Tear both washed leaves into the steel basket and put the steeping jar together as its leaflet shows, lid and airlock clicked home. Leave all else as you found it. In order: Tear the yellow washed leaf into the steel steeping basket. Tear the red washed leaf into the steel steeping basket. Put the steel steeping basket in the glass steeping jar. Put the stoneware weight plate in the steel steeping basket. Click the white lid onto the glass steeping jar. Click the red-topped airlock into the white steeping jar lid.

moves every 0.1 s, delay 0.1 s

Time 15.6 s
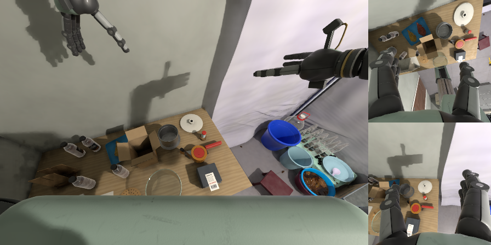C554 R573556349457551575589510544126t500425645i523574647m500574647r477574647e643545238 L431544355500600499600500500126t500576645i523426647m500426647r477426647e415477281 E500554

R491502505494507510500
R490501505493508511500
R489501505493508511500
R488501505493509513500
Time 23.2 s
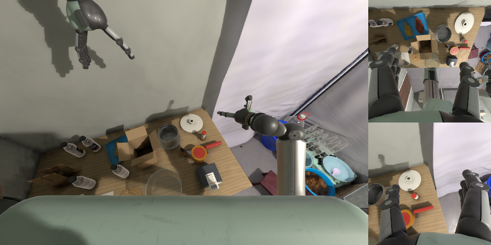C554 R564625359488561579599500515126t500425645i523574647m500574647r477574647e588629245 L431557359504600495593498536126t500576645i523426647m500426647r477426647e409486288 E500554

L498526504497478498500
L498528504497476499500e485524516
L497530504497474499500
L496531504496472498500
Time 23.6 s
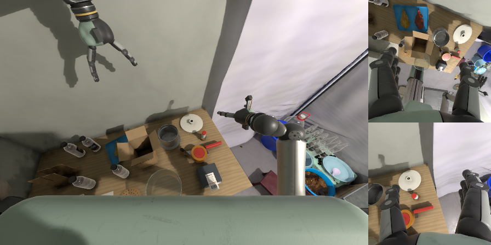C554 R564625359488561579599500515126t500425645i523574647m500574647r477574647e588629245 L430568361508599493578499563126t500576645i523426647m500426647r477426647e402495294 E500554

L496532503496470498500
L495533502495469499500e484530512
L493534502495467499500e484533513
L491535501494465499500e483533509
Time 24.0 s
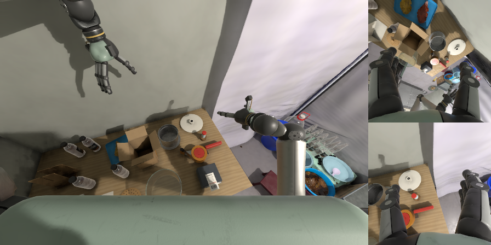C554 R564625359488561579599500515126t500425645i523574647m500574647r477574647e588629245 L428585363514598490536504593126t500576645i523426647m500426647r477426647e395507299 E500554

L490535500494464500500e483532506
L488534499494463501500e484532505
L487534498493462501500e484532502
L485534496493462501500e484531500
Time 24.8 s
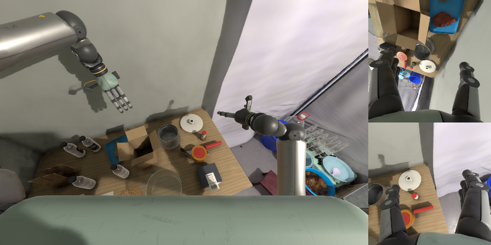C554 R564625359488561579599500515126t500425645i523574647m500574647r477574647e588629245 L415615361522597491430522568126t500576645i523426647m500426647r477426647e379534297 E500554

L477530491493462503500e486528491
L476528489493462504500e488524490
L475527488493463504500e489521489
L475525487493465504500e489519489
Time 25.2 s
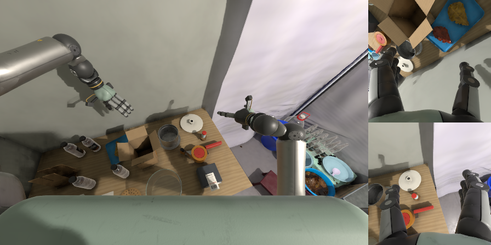C554 R564625359488561579599500515126t500425645i523574647m500574647r477574647e588629245 L406627358522597492406523523126t500576645i523426647m500426647r477426647e373545292 E500554

L474523487494466504500e489519488
L475520487494468504500e491517488
L476518486495470505500e491514489
L476517486495472505500e493512487
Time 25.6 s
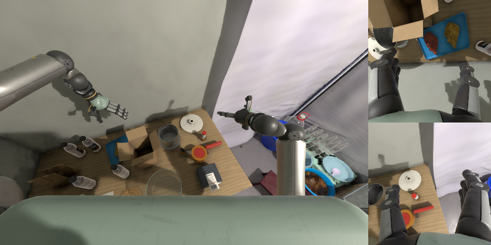C554 R564625359488561579599500515126t500425645i523574647m500574647r477574647e588629245 L394637352519598493407516467126t500576645i523426647m500426647r477426647e368552286 E500554

L478514486496474504500e493511489
Re500499500 L479513487496476504500e494509490
L481511488497479504500e495507491
L484509489498482504500e495506492
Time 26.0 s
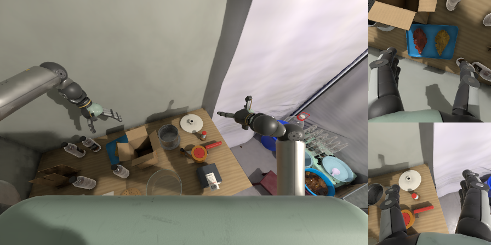C554 R564625359488561579599500515126t500425645i523574647m500574647r477574647e589629245 L384644346515599493424507435126t500576645i523426647m500426647r477426647e365556281 E500554

L486506490498485504500e497506495
L489505491498487503500
L491503493499490502500
L495502495499494501500
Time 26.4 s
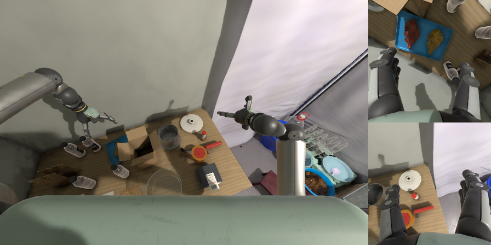C554 R564625360488561579599500515126t500425645i523574647m500574647r477574647e588629245 L378647343512599494438502421126t500576645i523426647m500426647r477426647e363558278 E500554

L498501497500497501500
L500500498
L501499498500499500500
hold
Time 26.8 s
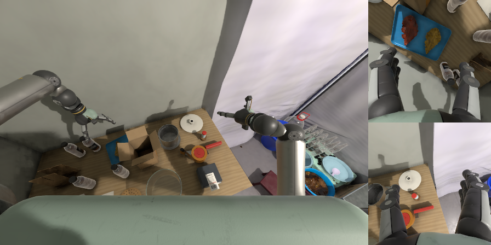C554 R564625360488561579599500515126t500425645i523574647m500574647r477574647e588629245 L377648342512599494441502419126t500576645i523426647m500426647r477426647e363558277 E500554

L501498499
hold
Li500495498r500495498
Li500487494r500487494
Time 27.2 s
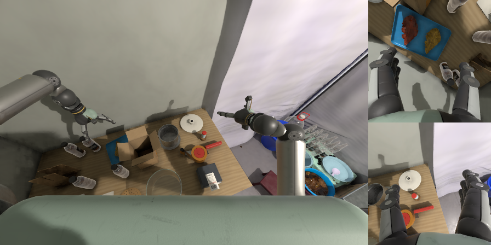C554 R564625360488561579599500515126t500425645i523574647m500574647r477574647e588629245 L377647342512599493441502419126t500576645i523425646m500426647r477425646e363558277 E500554

Li500481490r500477487
Li500484491
Li500487491r500484489
Li500489491r500491493
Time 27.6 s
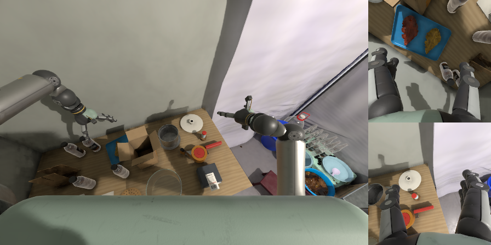C554 R564625360488561579599500515126t500425645i523574647m500574647r477574647e588629245 L377647342512599493441502419126t500576645i523407637m500426647r477405635e363558277 E500554

Li500491493
hold
L501500498t500498500m500502500
L500506497t500495500m500505500
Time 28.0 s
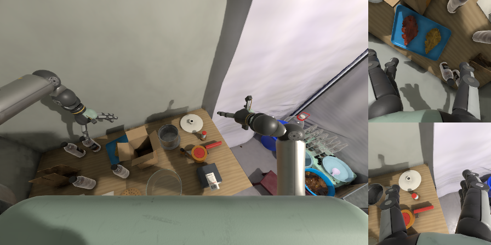C554 R564625360488561579599500515126t500425645i523574647m500574647r477574647e588629245 L377648342512599494441502419126t500575645i523397629m500426647r477398629e363558277 E500554

L500514496500501501500t500492500m500508500e501499503
L500525494t500490500m500510500e502499504
R501499499 L500535492t500490500m500510500e502505501
L499543490501500501500t500498501i500501501m500505501
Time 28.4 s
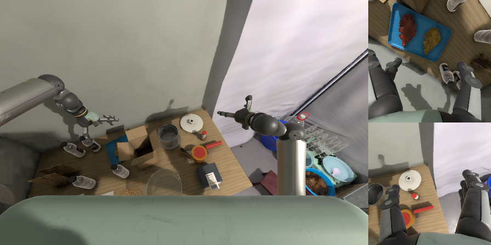C554 R564625360488561579599500515126t500425645i523574647m500574647r477574647e588629245 L377656341511599493440501420112t500566645i523397629m500436647r477398629e363559278 E500554

L498547489501500502500t500489502i500503503m500520502r500503502
L498545489500501502500t500503499i500501500m500501499r500500499
L499539490t500499499i500500499m500499499r500499499
L500528493501500501500t500500498i500498498
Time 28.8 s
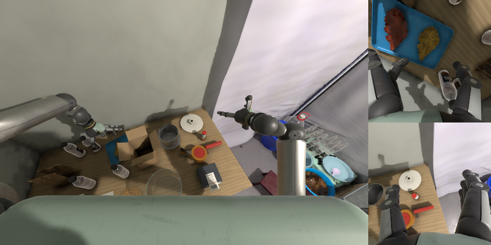C554 R564625359488561579599500515126t500425645i523574647m500574647r477574647e589629246 L376676336509599493440499420097t500562646i523400631m500447648r477402633e366566279 E500554

L500517496t500493501i500500501m500510501r500497497
L500508497t500484502i500503503m500527500r500501501
Lt500499499i500500501m500497499r500496497
Li500499499r500496496
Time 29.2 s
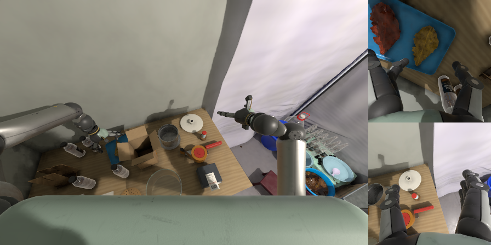C554 R564625359488561579599500515126t500425645i523574647m500574647r477574647e589629246 L376683335508599493440500420077t500553647i523401632m500459648r477401633e366568279 E500554

hold
Lr500497497
hold
L502498499
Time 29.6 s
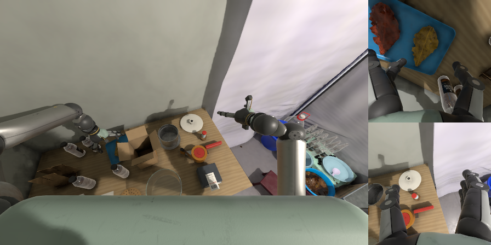C554 R564625359488561579599500515126t500425645i523574647m500574647r477574647e589629245 L376683335508599493440500420100t500559645i523398629m500442646r477400632e366568279 E500554

L502497499t500501500
hold
Lr500496496
hold
hold
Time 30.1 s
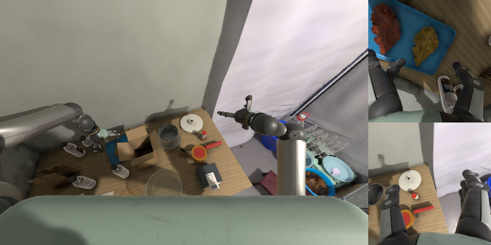C554 R564625359488561579599500515126t500425645i523574647m500574647r477574647e589629246 L376682335508599494440500420101t500560645i523398629m500442646r477400632e366568278 E500554

L503506498501502502500
L506514498501504505500
L510525497501505508500
L513533497502505509500
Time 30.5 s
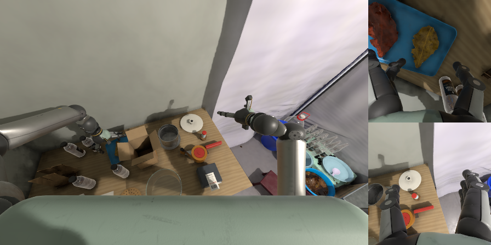C554 R564625360488561579599500515126t500425645i523574647m500574647r477574647e589629246 L379691334500600494435495424101t500560645i523398629m500442646r477400632e368571280 E500554

L514533498501504506500e515516512
L514529499e516515513
L508523500
L503520498
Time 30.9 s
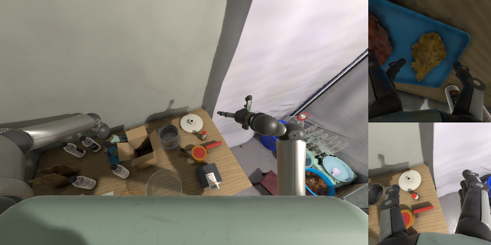C554 R564625359488561579599500515126t500425645i523574647m500574647r477574647e588629245 L383703334496600495434493426101t500560645i523398629m500442646r477400632e374578285 E500554

L501514499501500500500
L501509499
L500504498
L500504498m500499501
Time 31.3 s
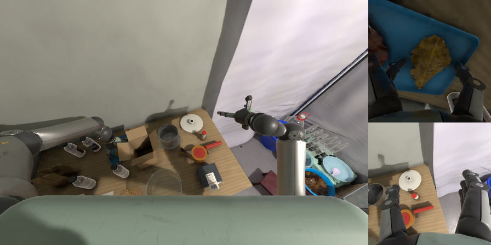C554 R564625360488560579599500515126t500425645i523574647m500574647r477574647e588629246 L383706335497600497434495425101t500560645i523398629m500442646r477400632e375581286 E500554

hold
hold
L500501498
L500500498t500498500m500503501r500497497
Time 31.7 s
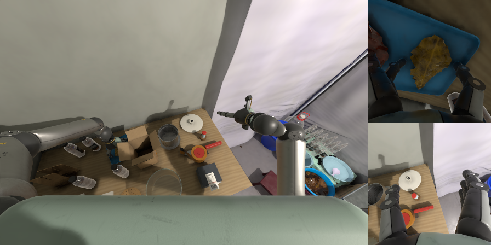C554 R564625360488561579599500515126t500425645i523574647m500574647r477574647e588629246 L383706335497600497433496426101t500560645i523398629m500442646r477400632e374581285 E500554

Lt500494500m500506500
L500500499
L500500498m500506500r500497497
Lm500507500
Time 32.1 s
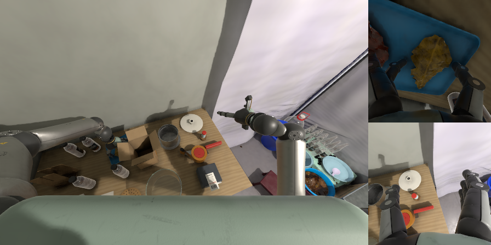C554 R564625360488561579599500515126t500425645i523574647m500574647r477574647e588629245 L383706335497600497433495426093t500556645i523398629m500445646r477401632e375581285 E500554

Lm500507501
Lt500498500m500507501
Lt500497500m500507501
Lt500496501
Lt500496500
Lm500506500
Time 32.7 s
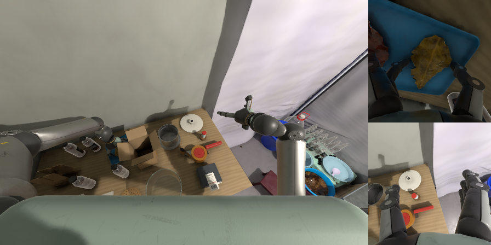C554 R564625360488561579599500515126t500425645i523574647m500574647r477574647e588629245 L383706335496600496434495425086t500553645i523398629m500449646r477401632e375581285 E500554

Lt500497500
Lt500497500m500506500
Lt500499500m500506501
Lt500492500i500503503m500516500r500499499
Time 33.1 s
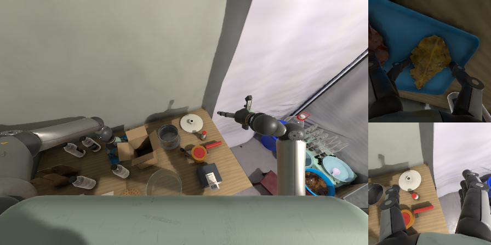C554 R564625360488561579599500515126t500425645i523574647m500574647r477574647e588629245 L383706335496600496434495425081t500550645i523398630m500452646r477401633e375581285 E500554

Lt500486500i500506505m500526498r500502502
Lt500483499m500528497r500505504
Lt500481499i500506505m500528497r500506504
Li500506505r500506504
Li500506505r500506504
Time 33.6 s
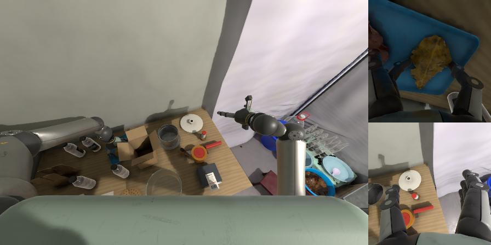C554 R564625360488561579599500515126t500425645i523574647m500574647r477574647e588629245 L383706335496600496434495425078t500550645i523404635m500454646r477408637e375581285 E500554

Li500506504m500528496r500507504
Rt500501500i500499500m500499500r500499500 L500499498
Rt500505500i500495500m500495500r500495500 L500492498i500503502r500505503
Rt500508500i500492500m500492500r500492500 L499484498i500504503r500505503
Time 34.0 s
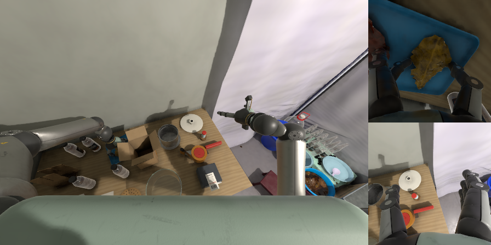C554 R564625359488561579599500515126t500426645i523572647m500572647r477572647e588629245 L383705334496600496434494425077t500550645i523411640m500454646r477415642e374580285 E500554

Rt500510500i500490500m500490500r500490500 L496476499
Rt500510500i500490500m500490500r500490500 L492471499i500502501
Rt500508500i500489500m500489500r500489500 L488467500i500499499
Rt500507499i500489499m500489499r500489499 L485462503501502499500
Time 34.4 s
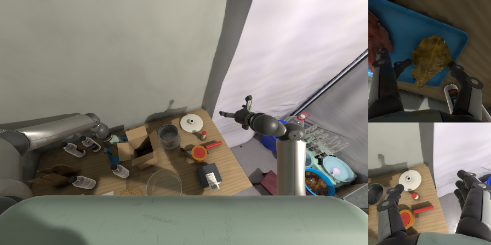C554 R564625359488561579599500515103t500438646i523559647m500559647r477559647e588629245 L379693334496600496434494425077t500550645i523415643m500454646r477419644e369573281 E500554

Rt500506499i500489499m500489499r500489499 L489457507503506498500
Rt500506500i500490500m500490500r500490500 L495451512504509497500e487474490
Rt500507499i500489500m500489500r500489500 L500448514505510497500
Rt500508499i500489500m500489500r500489500 L503446515506511497500
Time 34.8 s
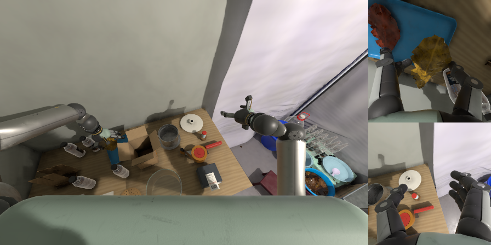C554 R564625359488561579599500515084t500444645i523546647m500546647r477546647e589629246 L376672340500600503425501434077t500550645i523416643m500454646r477419644e363562276 E500554

Rt500510500i500488500m500488500r500488500 L506447513506511497500
Rt500510500i500489500m500489500r500489500 L510447512507511497500
Rt500510500i500495500m500495500r500495500 L515449511507511497500
Rt500510500i500496500m500496500r500496500 L519450510508511497500
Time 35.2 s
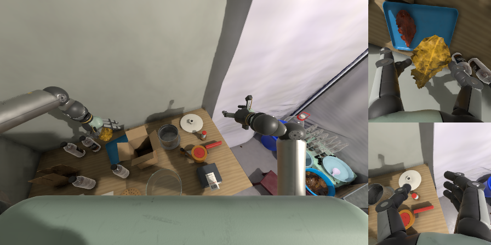C554 R564625360488561579599500515062t500454645i523534646m500534646r477534646e589629246 L381650346505599513415511448077t500550645i523416643m500454646r477419644e359555269 E500554

Rt500510500 L524452509508510497500
Rt500501500i500499500m500499500r500499500 L529455509509509497500
Rt500507499i500495499m500495499r500495499 L535458508510509498500e497488496
Rt500501500i500499500m500499500r500499500 L539462507510509498500
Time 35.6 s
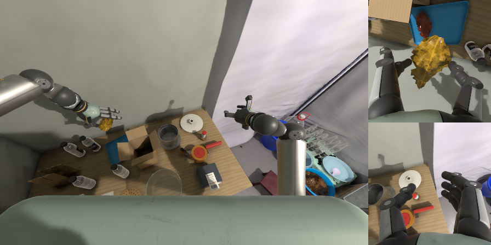C554 R564625360488561579599500515053t500461645i523532646m500532646r477532646e589629246 L393630351512596525409521463077t500550645i523416643m500454646r477419644e357550265 E500554

Rt500505500 L543467506510508499500
Rt500506499i500498500m500498500r500498500 L547473506510506499500
Rt500514498i500494499m500494499r500494499 L551480507510505500500
Rt500501500i500501500m500501500r500501500 L553485507510505500500
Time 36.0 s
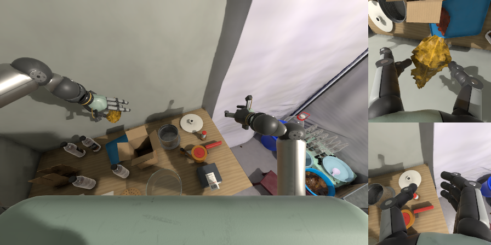C554 R564625360488561579599500515043t500468644i523529646m500529646r477529646e589629246 L413618355516591538407526476077t500550645i523416643m500454646r477419644e358548268 E500554

Rt500498501 L554492507510504501500
L555498507511503501500
L555504507511503501500e517504531
R500500499 L554509506510502502500
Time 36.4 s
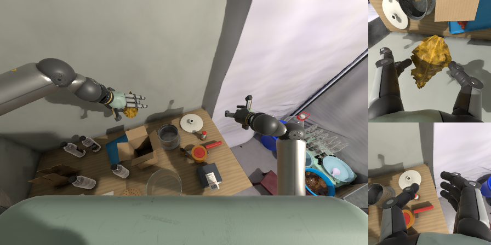C554 R564625360488561579599500515046t500467645i523531646m500531646r477531646e588629246 L433617358516586549405527484077t500550645i523416643m500454646r477419644e364550280 E500554

R495503500500498501500 L553515506510501502500
R488507501499495501500 L551521505510500502500
R478511502497491502500 L549526504509500502500
R469515503495488503500 L545529503509500502500e535524530
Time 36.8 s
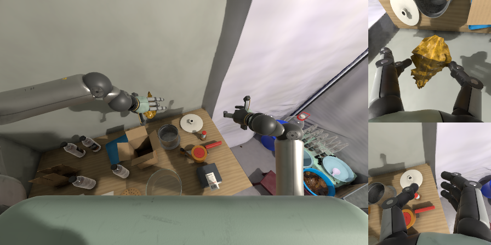C554 R560627360483561577598501520047t500467645i523532646m500532646r477532646e587629247 L456625361514578561404526489077t500550645i523416643m500454646r477419644e377557296 E500554

R464514503494486504500e504495522 L543533500509500501500e532526524
R461512502493484504500e516488527 L542536497509500500500e531529518
R463510500492484503500e524482531 L539538493509500499500e527529513
R464510500492484503500e524479534 L537540490509500499500e528522512
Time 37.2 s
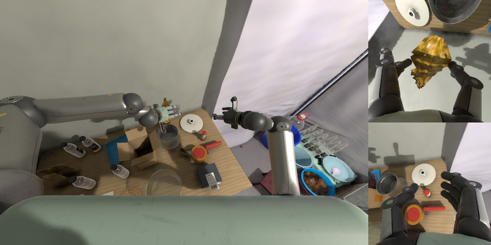C554 R544634361465567565591509540047t500467645i523532646m500532646r477532646e592625257 L474640361513570570404526491077t500550645i523416643m500454646r477419644e390569305 E500554

R465509500491484503500e520478536 L534542486508500498500e534509518
R466508499491484503500e514477538 L532542483508500497500e545497525
R468508498491484503500e510477537 L527540481508500496500
R469508498491484503500e505476537 L523536481507501496500
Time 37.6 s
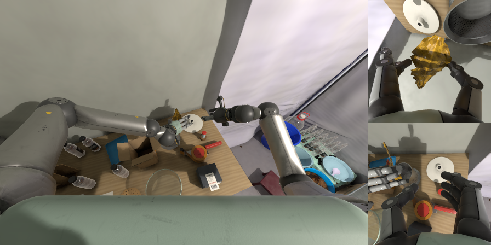C554 R526639361447573543577520560047t500467645i523532646m500532646r477532646e599615272 L490660354515560579405531494077t500550645i523416643m500454646r477419644e409571314 E500554

R471506497490484503500e501476537 L517526485506501496500
R473505495490485502500e498476535 L511516490504501497500
R476505493491486502500e496479531 L504507494
R478503493492488503500e493482526 L500502497
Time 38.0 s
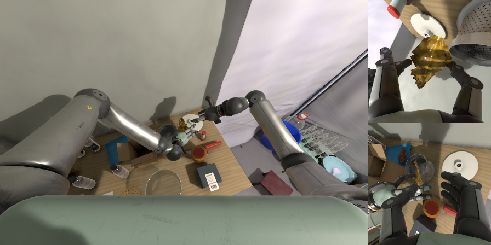C554 R514642359438576519562532572047t500467645i523532646m500532646r477532646e598606286 L496668350518555582406535497077t500550645i523416643m500454646r477419644e425570318 E500554

R484501494494491502500e493486520
R490500496496494501500e495490513 L499499499
R496500497498497501500
hold
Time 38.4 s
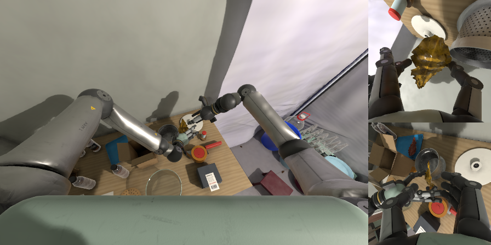C554 R510643357435575508554539575047t500467645i523532646m500532646r477532646e597602292 L496668350518555582406535497077t500550645i523416643m500454646r477419644e426571318 E500554

hold
hold
hold
hold
L498500499
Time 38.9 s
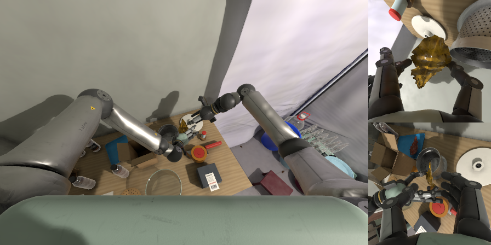C554 R510643357434575508554539575047t500467645i523532646m500532646r477532646e596602292 L496668350518555582406535497077t500550645i523416643m500454646r477419644e425571318 E500554

R499500499 L498500498
L499500498
hold
hold
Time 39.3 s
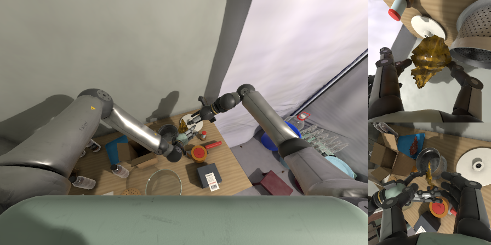C554 R510643357434575508554539575047t500467645i523532646m500532646r477532646e596602292 L495668350518555582406535497077t500550645i523416643m500454646r477419644e425571318 E500554

L499499499
R497500499
R494504501e496497506
R490509504499500500500e495495508
R486513506e492496509
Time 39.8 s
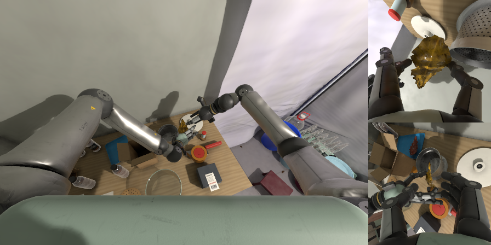C554 R507646359434575507553540575047t500467645i523532646m500532646r477532646e595601294 L495668350518555582406535497077t500550645i523416643m500454646r477419644e425571319 E500554

R484515505t500503500i500497500m500497500r500497500
R484516502500500500500t500505500i500495500m500495500r500495500
R484516501t500505500
R485516500t500502499i500499500m500499500r500499500
